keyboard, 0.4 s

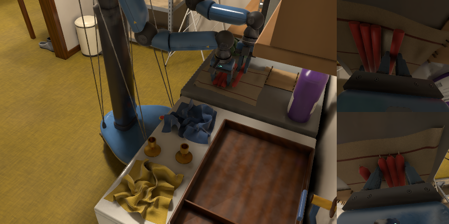R 240 740 1039, 9 98 19, -89 0 45, 62. L 345 725 1099, -12 97 -23, 89 -1 -46, 20. Base. Camera 1610, 0 67 74, 100 0 0

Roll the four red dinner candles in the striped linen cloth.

R> x1 L> d20 r13 w42 x4
